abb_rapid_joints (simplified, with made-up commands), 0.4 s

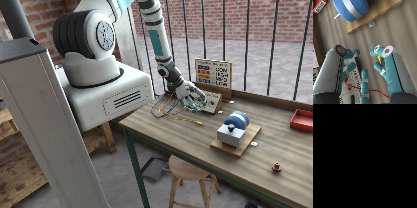R joints -33 64 102 -77 35 -10, 549 154 101, 37 -42 -83, -32 78 -54, 47, tips 0 -32 146, 30 -10 147, 19 26 146, -19 26 147, -30 -9 147. Torso joints 927. Base. Camera -92 -560 663, 43 77 -48, 82 -56 -15
MoveAbsJ [-33.0,64.0,101.7,-76.9,34.5,-9.5], v10, fine, tool0;
g_MoveTo 47.3;
Set_thumb [0.0,-31.7,146.5];
Set_index [30.5,-10.0,146.8];
Set_middle [18.7,25.6,146.4];
Set_ring [-18.5,25.5,146.9];
Set_little [-30.3,-9.4,146.6];
Set_torso [926.6];
Set_base [0.0,0.0,0.0];

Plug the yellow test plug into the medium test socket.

MoveAbsJ [-34.6,75.7,82.0,-48.4,52.8,-24.5], v300, fine, tool0;
g_MoveTo 47.8;
Set_thumb [0.0,-31.5,146.4];
Set_index [30.0,-10.0,146.5];
Set_middle [18.7,26.0,146.5];
Set_ring [-18.5,25.8,146.3];
Set_little [-29.8,-9.7,146.2];
